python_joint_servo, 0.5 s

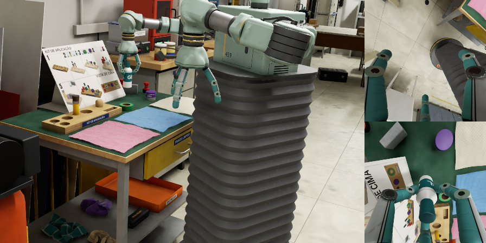R joints 112 114 -106 93 -137 116 41, 183 -687 952, 0 0 -100, 18 98 0, 36, tips 0 -23 146, 24 14 146, -24 13 146. L joints 95 42 -81 119 -123 122 -54, 416 176 1065, 0 0 -100, 0 -100 0, 142, tips 0 82 147, 71 -41 147, -71 -41 147. Torso joints 401. Base. Camera 1109 1166 1382, -54 -79 -31, -84 54 6
right.servo_j([1.952, 1.985, -1.852, 1.619, -2.394, 2.025, 0.724])
right.gripper.move(0.036)
right.move_thumb(0.000, -0.023, 0.146)
right.move_index(0.024, 0.014, 0.146)
right.move_middle(-0.024, 0.013, 0.146)
left.servo_j([1.662, 0.736, -1.421, 2.084, -2.142, 2.130, -0.939])
left.gripper.move(0.142)
left.move_thumb(0.000, 0.082, 0.147)
left.move_index(0.071, -0.041, 0.147)
left.move_middle(-0.071, -0.041, 0.147)
torso.move(0.401)
base.move(0.000, 0.000, 0.000)

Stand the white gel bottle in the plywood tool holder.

right.servo_j([1.947, 1.821, -1.832, 1.708, -2.355, 2.083, 0.936])
right.gripper.move(0.021)
right.move_thumb(0.000, -0.013, 0.142)
right.move_index(0.012, 0.007, 0.141)
right.move_middle(-0.011, 0.006, 0.140)
left.servo_j([1.663, 0.736, -1.420, 2.085, -2.141, 2.131, -0.939])
